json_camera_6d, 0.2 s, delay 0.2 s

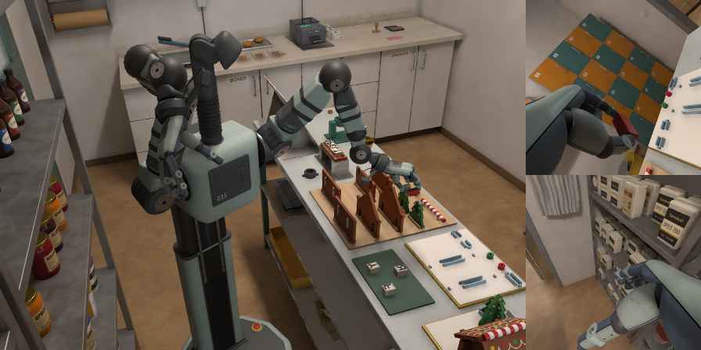R -110 2 816, 65 75 14, -56 59 -58, 81, tips 13 -10 103, 18 89 104, 3 90 105, -11 90 102. L 477 45 1478, 53 77 36, -78 28 56, 18, tips 12 -18 104, 13 -59 105, 6 -38 52, -9 -36 47. Base. Camera 1048, -6 -85 -53
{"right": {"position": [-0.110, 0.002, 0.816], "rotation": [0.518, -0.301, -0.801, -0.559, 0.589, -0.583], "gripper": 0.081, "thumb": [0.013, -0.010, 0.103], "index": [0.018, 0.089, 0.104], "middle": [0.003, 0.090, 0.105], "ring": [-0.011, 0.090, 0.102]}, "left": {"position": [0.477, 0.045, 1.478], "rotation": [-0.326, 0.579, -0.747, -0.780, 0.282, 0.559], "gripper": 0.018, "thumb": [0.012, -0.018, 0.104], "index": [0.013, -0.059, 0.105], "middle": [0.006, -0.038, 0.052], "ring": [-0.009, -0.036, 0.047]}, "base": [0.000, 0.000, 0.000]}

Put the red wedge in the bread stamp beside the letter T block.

{"right": {"position": [-0.110, 0.001, 0.816], "rotation": [0.517, -0.302, -0.801, -0.559, 0.590, -0.583], "gripper": 0.081, "thumb": [0.013, -0.010, 0.103], "index": [0.018, 0.089, 0.104], "middle": [0.003, 0.090, 0.105], "ring": [-0.011, 0.090, 0.102]}, "left": {"position": [0.479, -0.017, 1.559], "rotation": [-0.163, 0.628, -0.761, -0.806, 0.360, 0.470], "gripper": 0.002, "thumb": [0.014, -0.036, 0.100], "index": [0.015, -0.043, 0.101], "middle": [0.006, -0.038, 0.052], "ring": [-0.009, -0.036, 0.047]}, "base": [0.000, 0.000, 0.000]}
